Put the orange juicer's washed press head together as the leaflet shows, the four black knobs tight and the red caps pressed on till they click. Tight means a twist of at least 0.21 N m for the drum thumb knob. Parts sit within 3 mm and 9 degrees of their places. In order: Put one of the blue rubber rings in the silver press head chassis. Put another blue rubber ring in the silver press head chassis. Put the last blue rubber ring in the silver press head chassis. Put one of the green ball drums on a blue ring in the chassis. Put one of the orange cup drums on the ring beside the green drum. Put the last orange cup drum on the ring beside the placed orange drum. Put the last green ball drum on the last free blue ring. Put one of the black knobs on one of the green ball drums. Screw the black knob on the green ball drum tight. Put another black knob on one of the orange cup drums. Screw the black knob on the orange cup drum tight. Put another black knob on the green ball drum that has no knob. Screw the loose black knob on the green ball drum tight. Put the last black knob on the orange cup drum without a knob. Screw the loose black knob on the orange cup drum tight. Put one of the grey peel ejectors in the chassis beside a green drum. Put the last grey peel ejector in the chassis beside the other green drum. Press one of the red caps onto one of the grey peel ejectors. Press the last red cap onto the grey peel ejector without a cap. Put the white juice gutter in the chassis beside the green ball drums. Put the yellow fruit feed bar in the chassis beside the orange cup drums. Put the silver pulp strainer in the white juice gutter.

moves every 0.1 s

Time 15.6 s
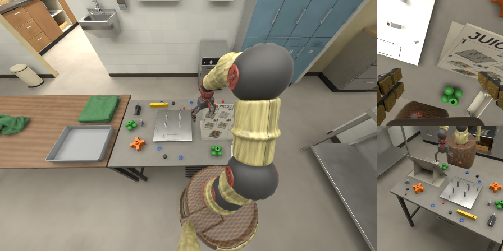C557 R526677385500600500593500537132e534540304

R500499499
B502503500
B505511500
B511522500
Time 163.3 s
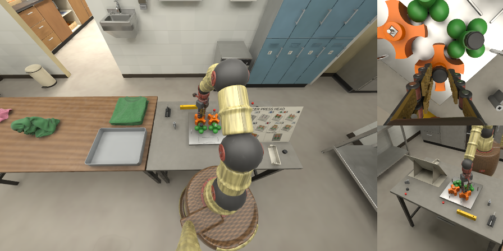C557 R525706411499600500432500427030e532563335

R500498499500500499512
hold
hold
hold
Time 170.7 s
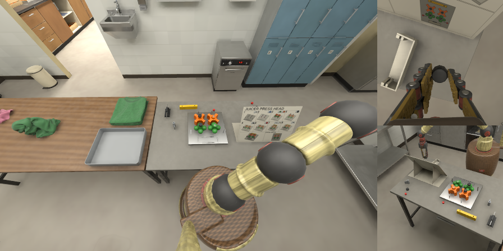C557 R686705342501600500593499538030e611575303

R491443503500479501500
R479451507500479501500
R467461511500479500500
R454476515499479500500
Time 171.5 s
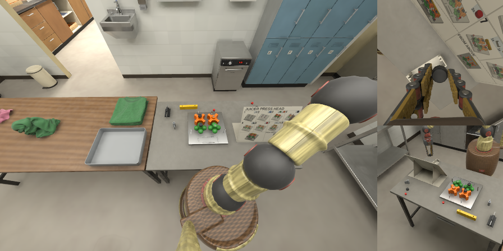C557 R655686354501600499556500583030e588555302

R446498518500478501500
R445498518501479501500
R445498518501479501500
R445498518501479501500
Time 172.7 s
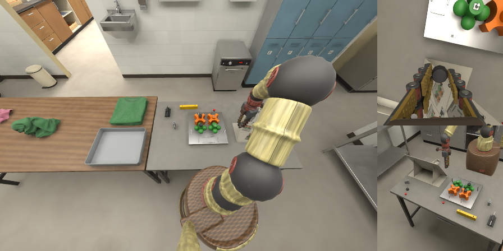C557 R590686378501600500469500595030e558546306

R446499518500479502500
R445498519500479502500
R446500518501479501500
R448505517501479501500
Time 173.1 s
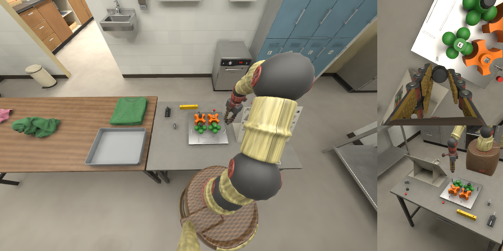C557 R571686384501600500446501584030e550546309

R452514516501480501500
R463524513500482501500
R475531509500484501500
R487529504501487501500
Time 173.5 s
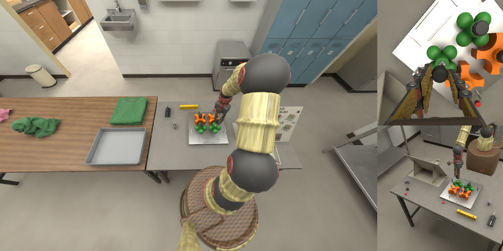C557 R555696390501600499424501565030e546551317

R495520500501491501500
R499509499
hold
hold
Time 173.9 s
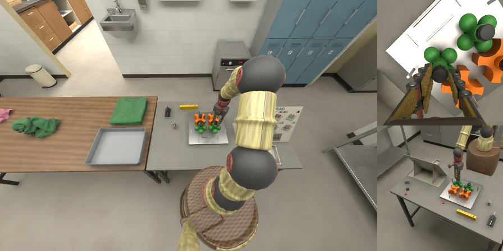C557 R554701390500600500421500561030e545553320

hold
hold
R499503499
R499507498
R499508498
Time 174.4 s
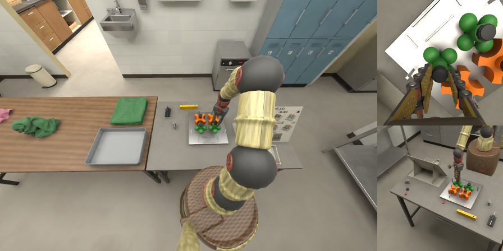C557 R554702390500600500421500561030e545554322

R500506499
R500505499
R500505499
R500502499
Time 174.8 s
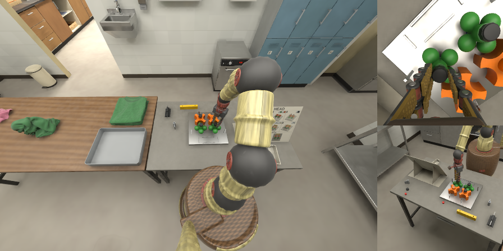C557 R554705390500600500421500561030e546556323

hold
hold
R500501498500507500500
R500501498500518500500
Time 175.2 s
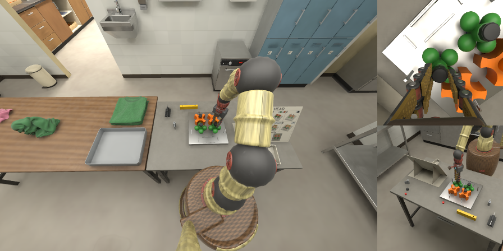C557 R554705391500600500423500563030e546556324

R500501498500535500500
R500501498500549500500
R500501498500556500500
R500501498500558500500
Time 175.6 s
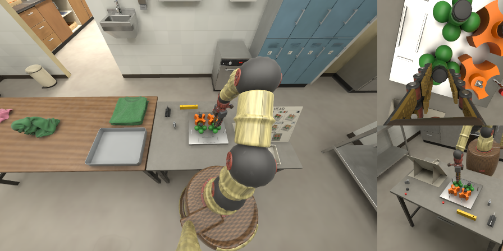C557 R554705391500600500462500593030e546556323

R500501498500559500500
R500501498500559500500
R499501498500559500500
R499501499499559500500
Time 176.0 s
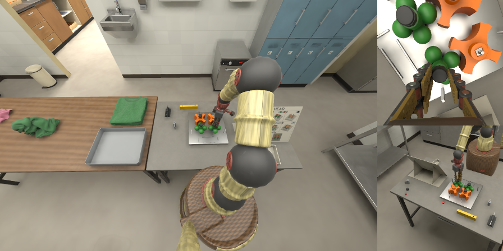C557 R554705390500600500541500591030e546556323

R499501499499559500500
R499501499500559500500
R499501499501559500500
R499501499501559500500
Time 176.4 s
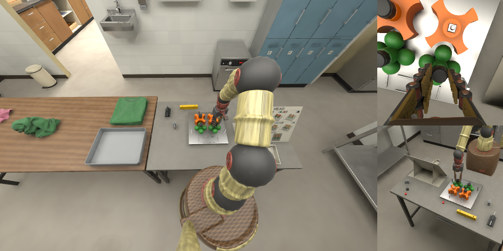C557 R554705390500600500595500532030e545556324

R499501499500559501500
R500501500500559501500
R500500500500559500500
R500500500500558500500
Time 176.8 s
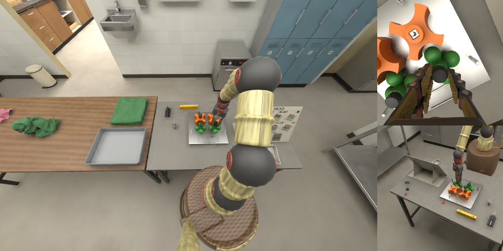C557 R554705390500600499583500444030e546556324

R500500500501558500500
R500500500501559500500
R500500500500559500500
R500500500500559500500
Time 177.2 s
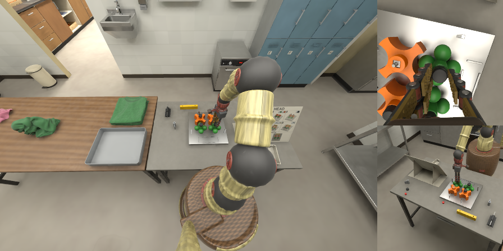C557 R554705390500600500517500401029e546556324

R500500500500559500500
R500500500500559499500
R501500500500559499500
R501500500500555500514
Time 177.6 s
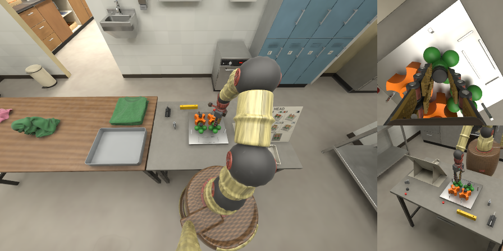C557 R554705390500600500440500420029e546556324

R501500499500536500512
R501500499500515500500
hold
hold
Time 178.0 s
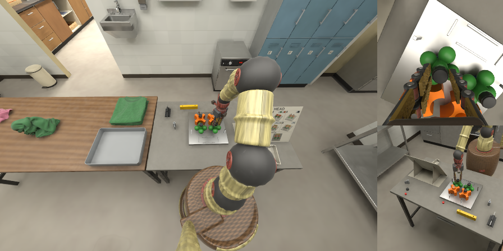C557 R554706390500600500418500443035e546556324

hold
R499498498501496500500
R499498499501477500500
R499498499500456500500
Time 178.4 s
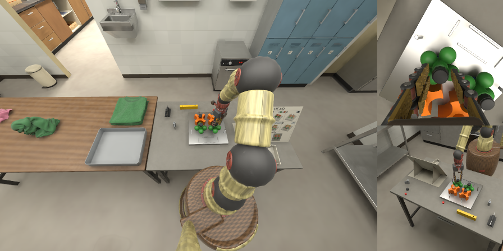C557 R554706390500600500420500439042e546556323

R500498499500443500500
R500499499500440500500
R500499498501440500500
R499498498501440500500
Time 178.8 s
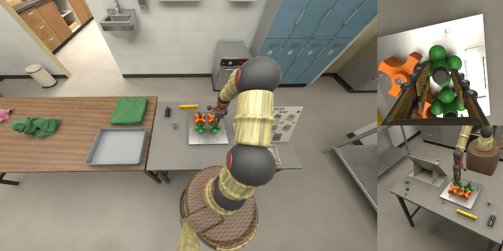C557 R554706390500600500497500400042e546556323

R499498498500440500500
R500498499500440500500
R500499500500441500500
R500498499501441500500
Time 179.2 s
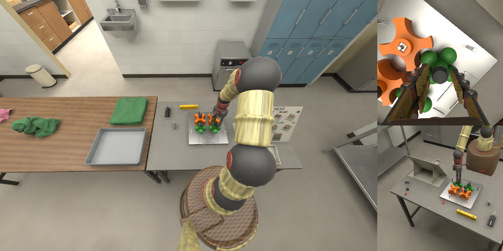C557 R554706390500600500564500424042e546556323

R499498499501440500500
R500498498500440500500
R500498499500440500500
R500499499500440500500
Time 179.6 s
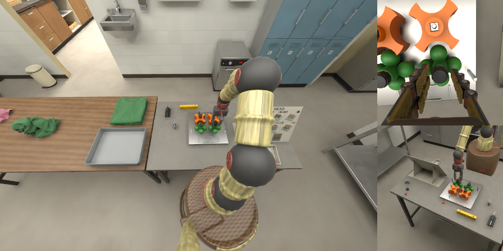C557 R554706390500600500600500507042e546556323

R499499499501441500500
R499499498501441500500
R499498498501440500500
R500498499500440500500
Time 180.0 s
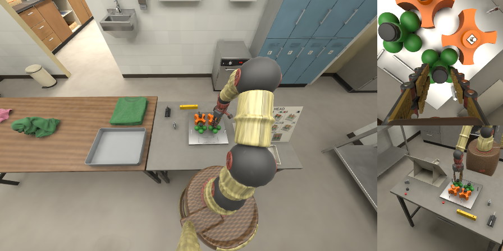C557 R554706390500600500562500579042e546556323

R500498499500440500500
R500498499501440500500
R499498498501440500500
R499498498501441500479
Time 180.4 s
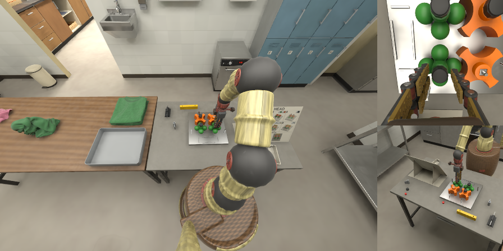C557 R554706390499600500493500600042e546556323

R499498499500441500500
R500499499500444500500
R500499499501463500500
R500499499501485500500
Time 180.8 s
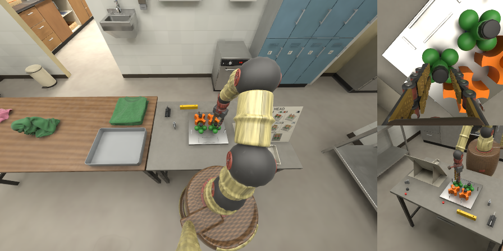C557 R554706390500600500422500562035e546556323

hold
hold
hold
hold
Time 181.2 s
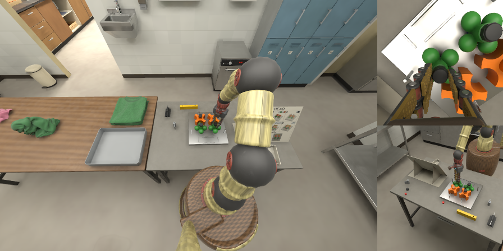C557 R554706390500600500421500561030e546556323

R500497498500523500500
R500497498500547500500
R500497499500559500500
R499497499499560500500
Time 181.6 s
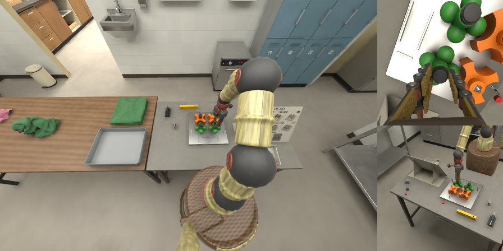C557 R554706390500600500451499587030e546556323

R499497499499560500500
R499497499500560500500
R499497499500559500500
R499497499500560500500
